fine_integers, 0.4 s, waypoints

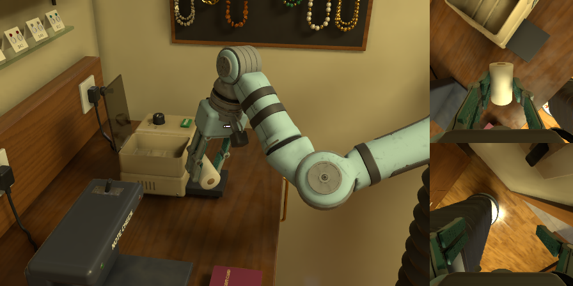R 252 -289 227, 0 0 -100, 0 -100 0, 120. L 427 497 131, 26 14 -95, -14 -97 -18, 41. Camera -220 922 598, 72 -50 -47, -57 -82 -1
25196,-28891,22666,-31410,-3,1,11994,42733,49685,13064,-29426,2379,-3771,4054

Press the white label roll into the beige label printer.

25191,-28927,22663,-31398,-2,20,11999,53269,51229,16117,-26483,8110,-4059,3118
